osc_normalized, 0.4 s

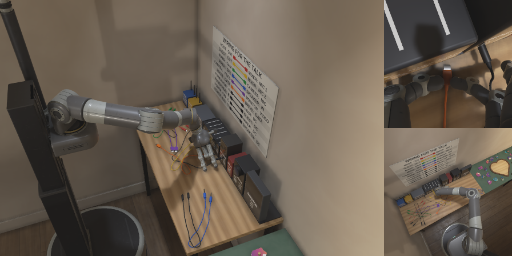R 732 -62 14, 35 -24 -90, -39 -92 9, 9, tips 0 -19 158, 30 103 172, 0 14 160, -30 112 168. Base. Camera 155 -1349 1382, 26 72 -64, 94 -35 -1

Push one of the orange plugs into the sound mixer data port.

[-0.310, 0.062, 0.019, 0.000, -0.003, 0.124, 1.00, 0.000, -0.012, 0.004, 0.000, -0.030, 0.010, 0.000, 0.019, 0.013, 0.000, -0.018, 0.011, 0.000, 0.000, 0.000]
